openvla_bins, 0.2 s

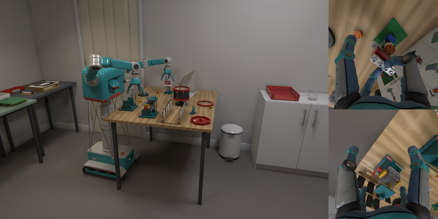R -227 -132 1792, 0 94 34, 32 -32 89, 126, tips 0 -73 123, 72 0 123, 0 72 123, -72 0 123. L 36 -335 2531, 0 94 35, 42 -31 85, 11, tips 0 12 111, 76 0 121, 0 -12 111, -76 0 122. Base. Camera 714, 0 -94 -34

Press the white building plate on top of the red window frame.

128 128 128 128 128 128 255 128 128 128 128 128 128 128 128 128 128 128 128 129 129 128 129 127 127 0 128 128 128 128 128 128 128 128 128 128 128 128 128 128 128
